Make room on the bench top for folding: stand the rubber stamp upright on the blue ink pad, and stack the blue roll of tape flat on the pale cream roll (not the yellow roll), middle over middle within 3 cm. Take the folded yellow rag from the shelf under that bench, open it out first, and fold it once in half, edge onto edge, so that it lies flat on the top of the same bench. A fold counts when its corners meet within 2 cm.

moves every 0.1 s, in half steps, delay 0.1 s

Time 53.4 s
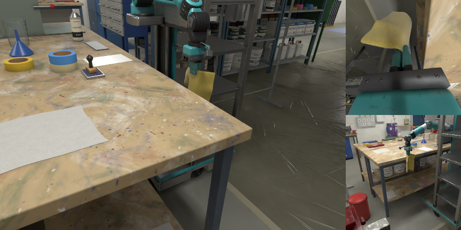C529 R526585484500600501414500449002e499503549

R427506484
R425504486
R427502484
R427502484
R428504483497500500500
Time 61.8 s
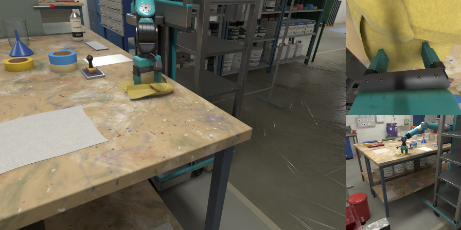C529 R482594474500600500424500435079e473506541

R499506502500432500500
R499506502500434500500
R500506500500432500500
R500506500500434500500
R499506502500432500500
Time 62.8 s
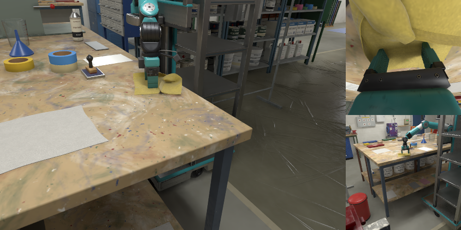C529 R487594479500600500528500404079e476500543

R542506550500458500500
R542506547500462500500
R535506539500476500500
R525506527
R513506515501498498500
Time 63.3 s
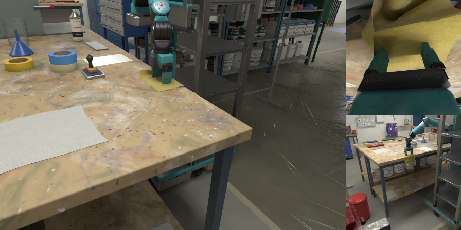C529 R495594489500600500551500414079e482493546

hold
hold
hold
R502506501
hold
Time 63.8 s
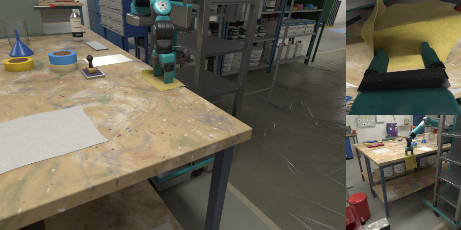C529 R496594490500600500551500414079e483492547

hold
hold
hold
R497506500
R491506496
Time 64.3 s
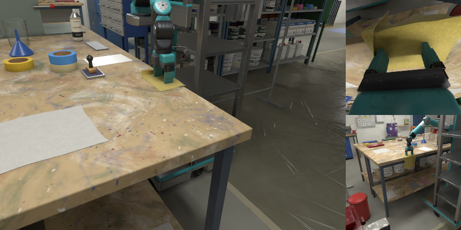C529 R496594490500600500551500414079e483492547

R477506487
R457506480
R445506476
R439506471
R441506472
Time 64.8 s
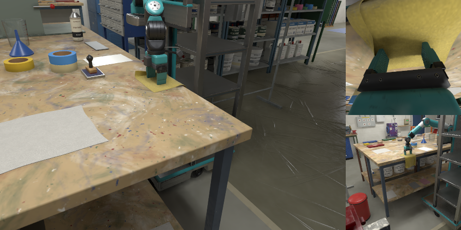C529 R488594485500600500551500414079e478494545

R439506471
R439508471
R441508472
R439506474
R438506473
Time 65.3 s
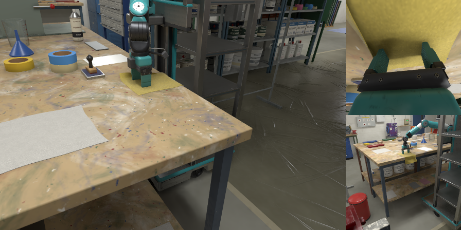C529 R473594478500600500551500414079e469499542

R441508472
R439508471
R442506474
R454508478
R469508484
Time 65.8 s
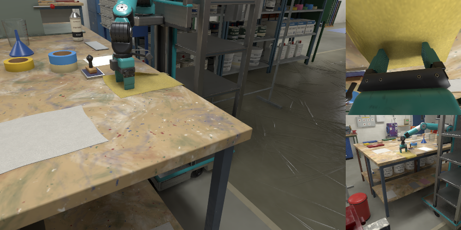C529 R458594471500600500551500414079e461508541

R483508492
hold
hold
hold
hold
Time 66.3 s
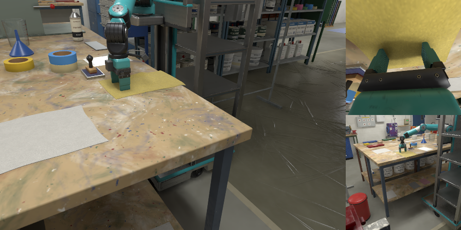C529 R456594469500600500551500414079e459512540

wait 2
R499492502
R500476503500502500500
R508460506499512502500
R520460510497524500503
R533470515494538501500
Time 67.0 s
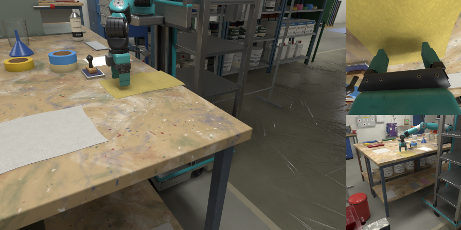C529 R457588470500600499546500411079e459507541

R544486521494548501504
R553490526493556502500
R555490527493560502500
R557490528493562502500
R557490528493564502505
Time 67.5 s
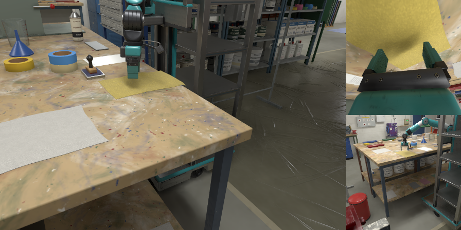C529 R469584476497600494500494400084e467493544

R558488529493566502500
R557490528493564502500
R557490528493564502500
R557490528493564502504
R555490530492564501500
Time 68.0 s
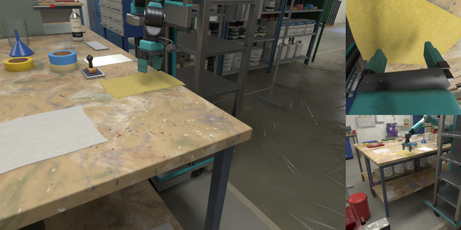C529 R486581484489599491440487421093e481484550

R552490527492560501500
R540492523494548501500
R529496515496534502500
R512498507499518502500
R508500503
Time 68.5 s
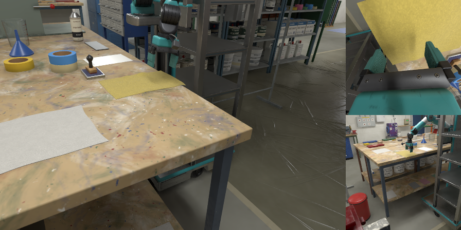C529 R495580489485598491416482449093e488482553

hold
hold
hold
R509508502494498505500
R518520503487498513500
R528530506481496518500
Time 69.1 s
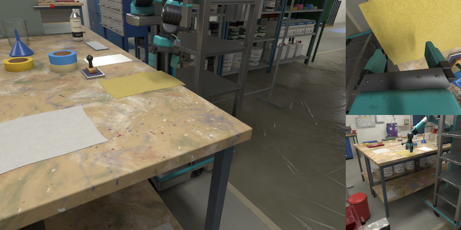C529 R496580489484598490415481450093e489482553

R531536506479496521500
R525542504481496518500
R513546500487498513500
R496544495
R490538493
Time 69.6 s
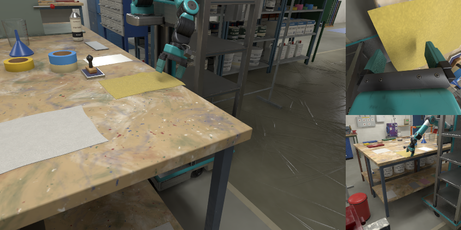C529 R502590490469592474421460453093e501490554

R483522489
R483506489
R485492493
R494484498497500500493
R502480501
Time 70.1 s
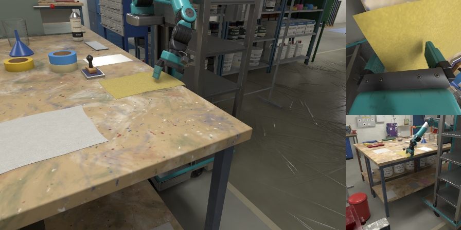C529 R498594488469591474422460453093e499493552

R504482501500500500481
R506482502
R505484504500500500481
R506492505
R503492502500502500482
